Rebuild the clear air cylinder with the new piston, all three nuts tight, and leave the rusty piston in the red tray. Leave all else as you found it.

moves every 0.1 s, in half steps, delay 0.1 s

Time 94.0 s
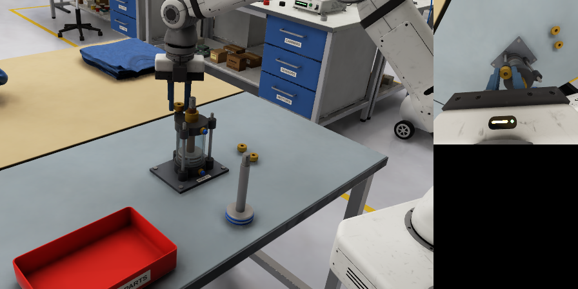C530 R485615487500600501596500528025e562525444

R501498498498376499500
R501498498498374499500
R501498498500374500500
R500498500500374500500
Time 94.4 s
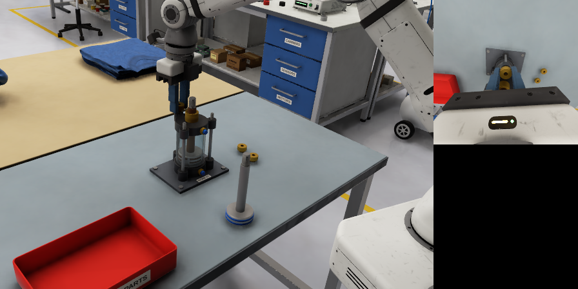C530 R485615487500600501539500592025e562524444

R500498500498374499500
R500498500500374500500
R500496500500374500500
R500496500500374500500
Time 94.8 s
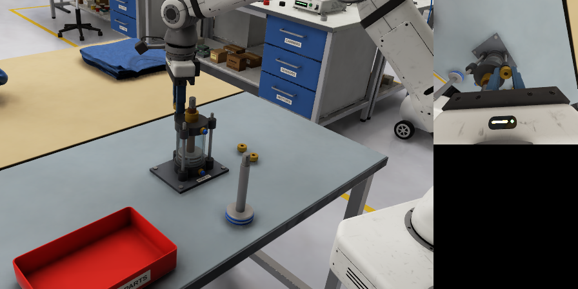C530 R485615487500600500452499588025e562524444

R500496500500374500500
R500496500498374499500
R500496500500374500500
R500496500500374500500
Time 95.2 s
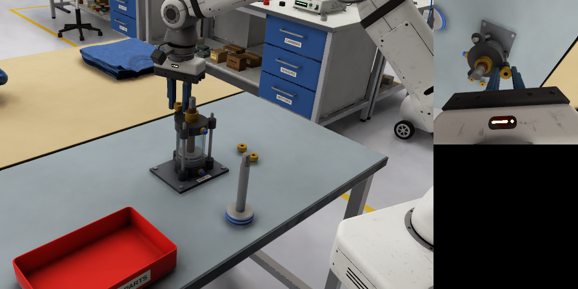C530 R485615487500600500401500517025e562524444

R500496500500372500500
R503498499498374499500
R503500499498382499500
R500500500500424500500
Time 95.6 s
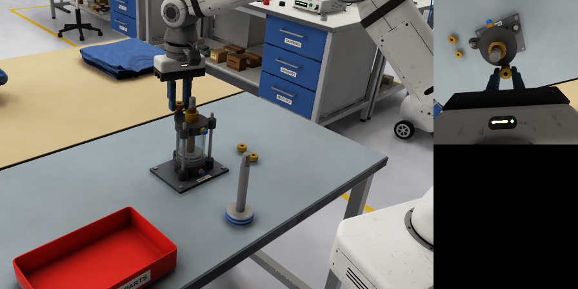C530 R485614487500600500424500435025e562524444

R500500500500470500500
hold
hold
R500478500500502500500
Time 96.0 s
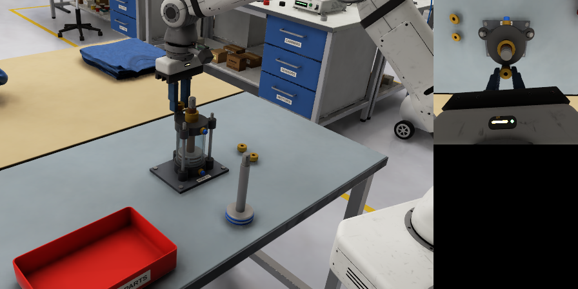C530 R485614487500600500434500425025e562524444

R502456501500510500500
R506430506502538501500
R515420511500570500500
R527430522500592500500
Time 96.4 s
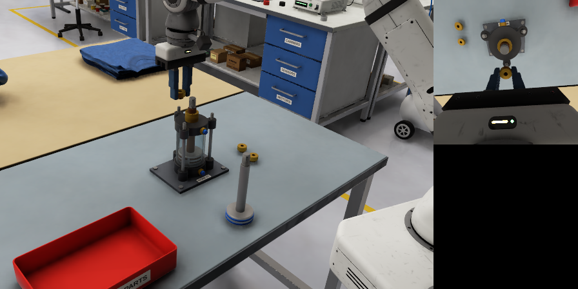C530 R486602488500600500417500445025e565521443

R539460533500602500500
R552500546500606500500
R562534556500606500500
R568562559500604500500
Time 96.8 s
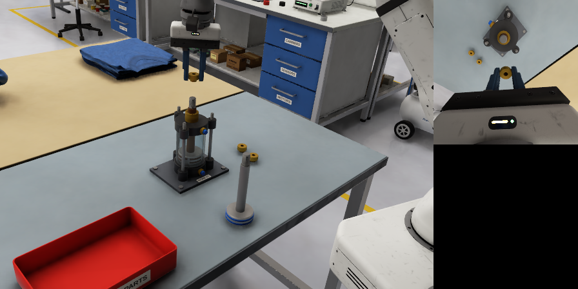C530 R496600497499600500401499516025e571518446

R564580557501604498500
R558594551501606498500
R552600546500606500500
R548604541500606500500
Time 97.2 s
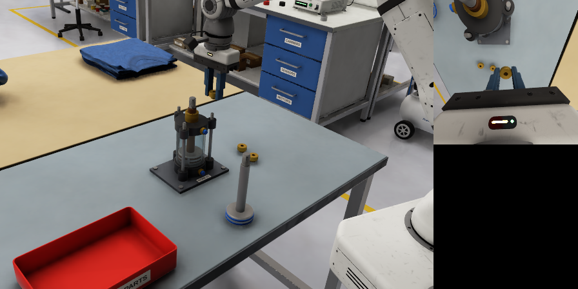C530 R508619508500600500439500579025e573520453

R543608538500606500500
R535610531501604498500
R527608525500604500500
R519590515500606500500
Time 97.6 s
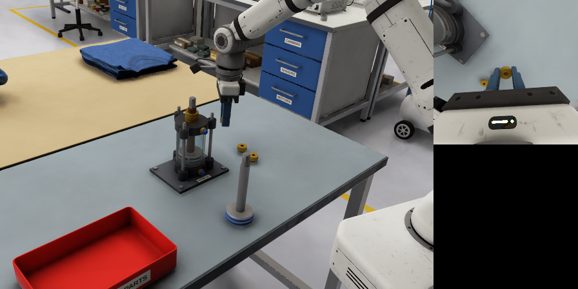C530 R516641515500600500509500600025e570528462

R509566508502604501500
R503542502503588499500
R503526499500566500500
R500512500500538500500
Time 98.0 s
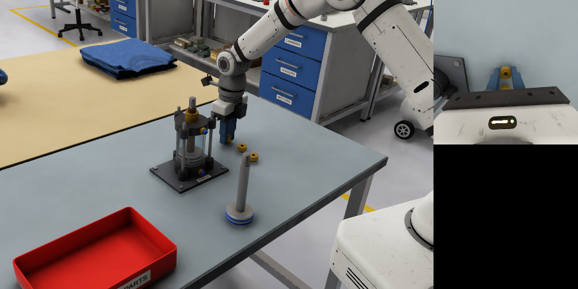C530 R517652516500600500566500575025e568533466

hold
hold
hold
R500500500500500500510
hold
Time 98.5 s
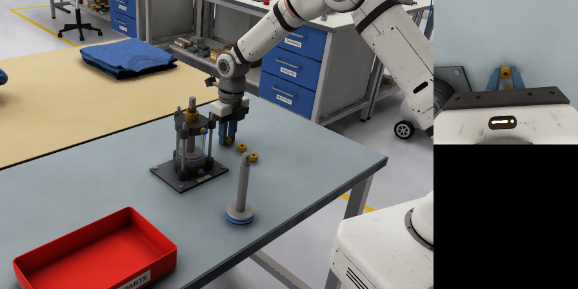C530 R517652516500600500571500571025e568533466

hold
hold
R500486500
R500462500
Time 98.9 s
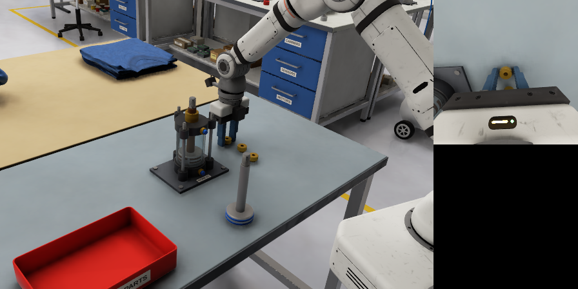C530 R517651516500600500571500571035e568533466

R498430496500498500511
R495402488500494500500
R489384480500490500500
R481380469500488500500
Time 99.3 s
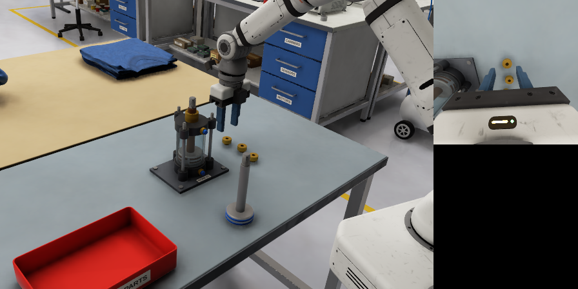C530 R516634514500600501568500573046e573524459

R472384456498488499500
R465390448498488499500
R461396439500488500500
R458402432500490500500
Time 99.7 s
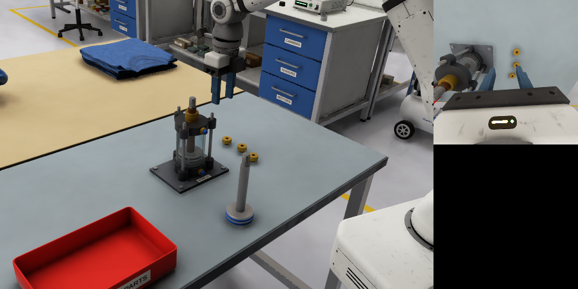C530 R509610504500600501562500579046e576516449

R455410426500490500500
R450416421498488499500
R449430420498488499500
R450448421500488500500
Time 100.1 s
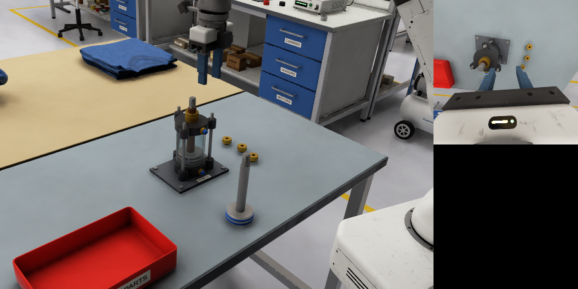C530 R499593488500600500555500584046e576512440

R459478435500488500500
R473508459500488500500
R488544481497490501500
R497576494497492501500
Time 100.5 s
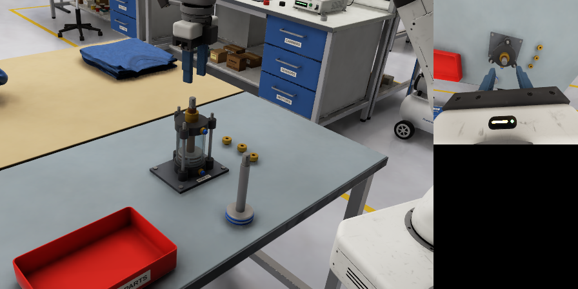C530 R493596478500600500547500588046e573513436

R500592500
R500592500
R500574500
R500550500
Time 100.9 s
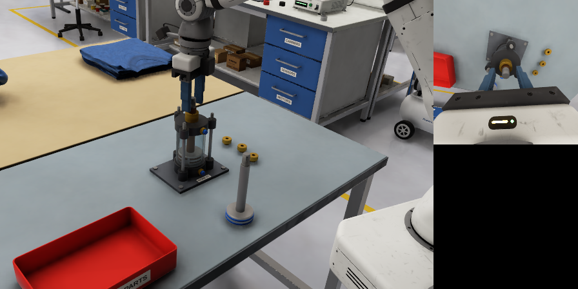C530 R493612478500600500546500589046e569516438

R500528500
R500514500
R500506500500500500460
R502502501500500500460
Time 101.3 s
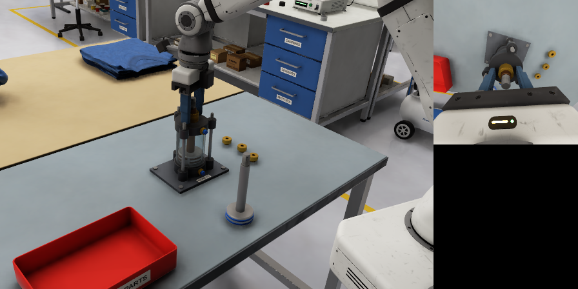C530 R493616478500600500546500589046e568517439

R502500501500500500460
R500500500500500500463
hold
hold
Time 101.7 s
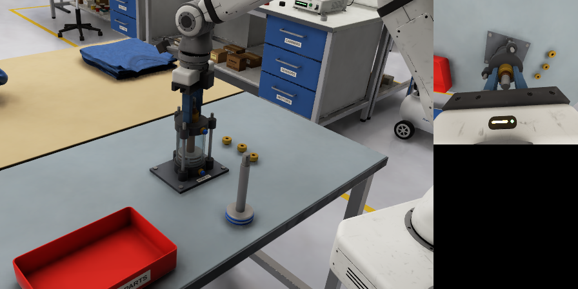C530 R493616478500600500546500589031e568517439

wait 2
R500478500
R500456500
R500434500
R501424498
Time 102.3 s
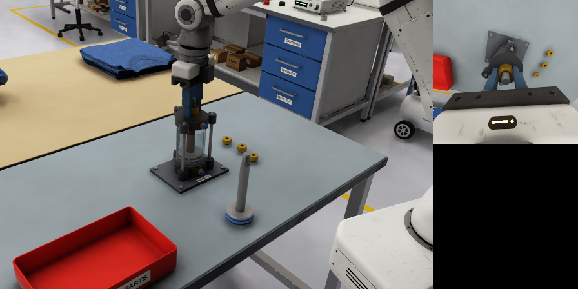C530 R493609478500600500546500589031e570516438

R500424500
R500426500
R500426500
R499426497
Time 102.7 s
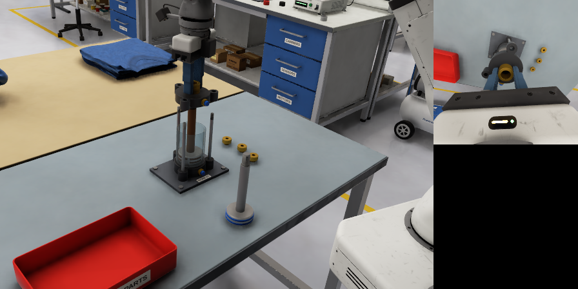C530 R493594478500600500546500589031e573513436

R491436492
R475452483
R443478467
R417500453
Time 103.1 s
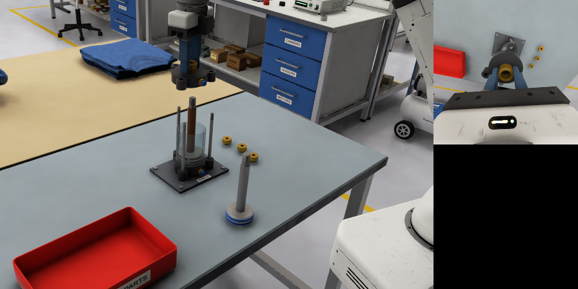C530 R488584475500600500547500589031e571514435

R403526445
R403546445
R412566448
R419580452
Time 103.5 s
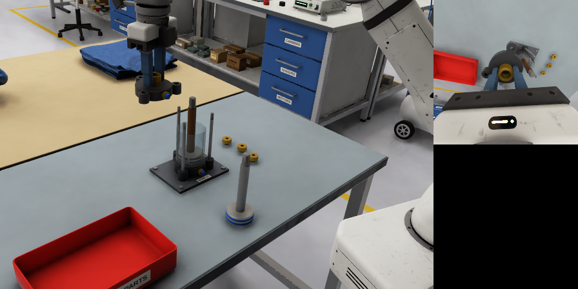C530 R468594464500600500546500589031e555526434

R430592458
R439602465
R451610472
R462614478
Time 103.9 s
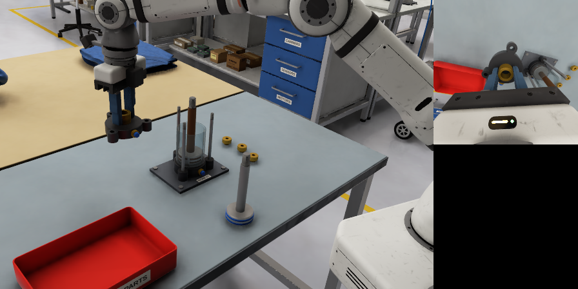C530 R455615456500600500546500589031e543540432

R472618484
R481614489
R490596494502500501500
R495572497
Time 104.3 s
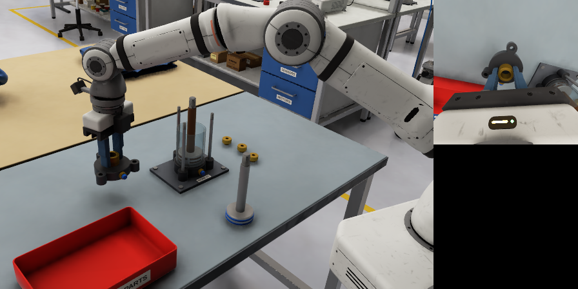C530 R450640453500600500546500589031e536551432

R498544499
R502526501
R503508499
hold
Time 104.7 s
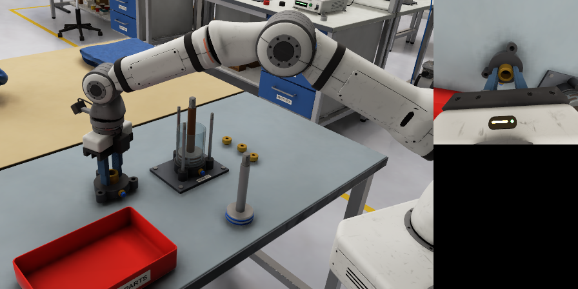C530 R450646453500600500546500589031e535554432

hold
hold
R500500500500500500515
hold
hold
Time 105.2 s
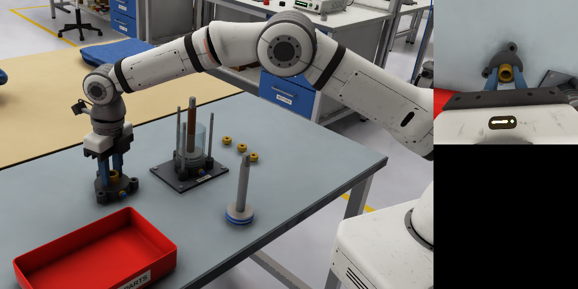C530 R450645453500600500546500589041e534555432

hold
hold
hold
R500486500500500500490
R500464500
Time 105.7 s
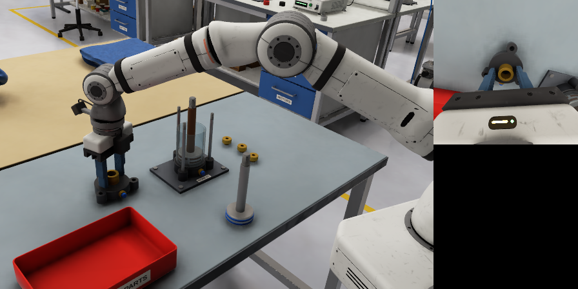C530 R450645453500600500546500589046e535554432

R507432504
R519404511
R535390520
R550390529
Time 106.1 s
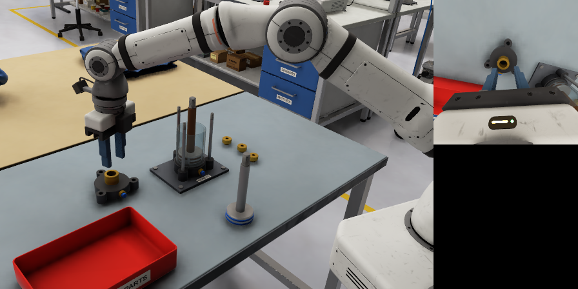C530 R453627455499600500546500589036e540544432

R563398536
R570404540
R576410544
R580414546
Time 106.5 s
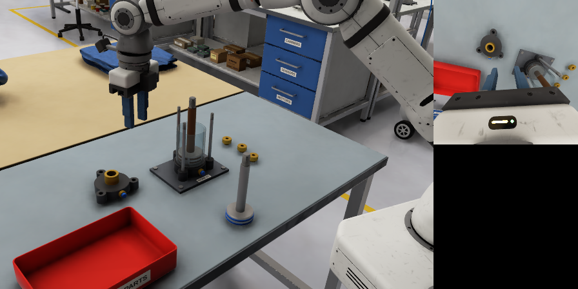C530 R467607463499600500546500589036e553528434

R585420548
R589426550
R587440549
R576458544
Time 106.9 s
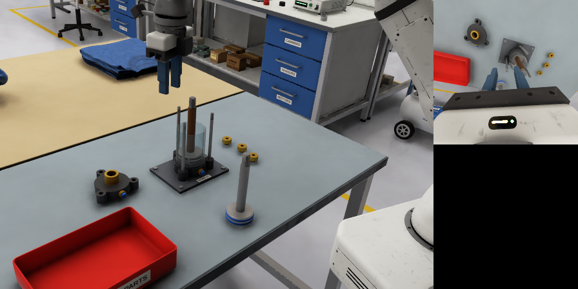C530 R485592473499600500546500589036e569516435

R556488532
R531520518
R514554508
R503584502
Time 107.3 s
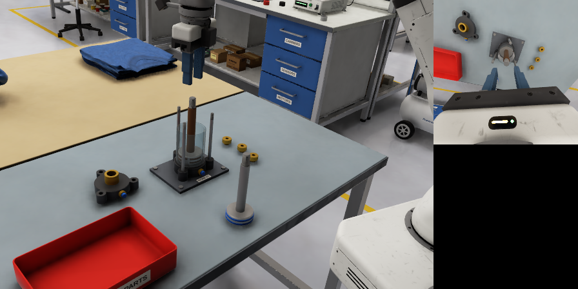C530 R493597478500600500546500589036e573513436

R502596501
R500594500
R500574500
R500548500
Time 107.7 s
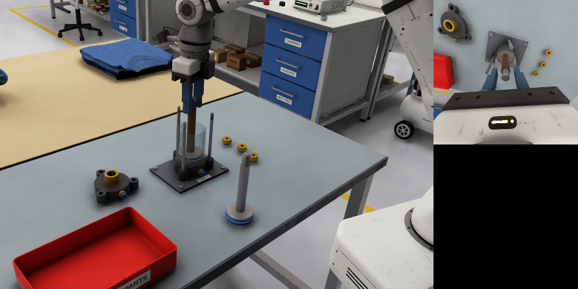C530 R493614478500600500546500589036e569517439

R500526500
R501514498
R500508500500500500464
hold
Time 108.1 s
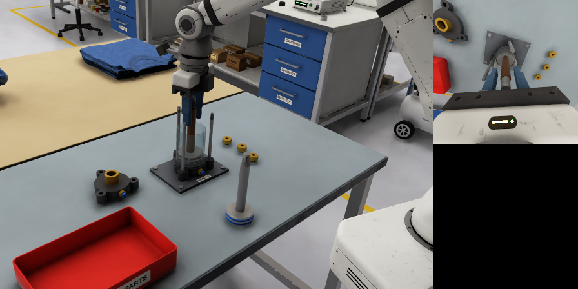C530 R493618478500600500546500589030e567518439

hold
hold
hold
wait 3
R500476500
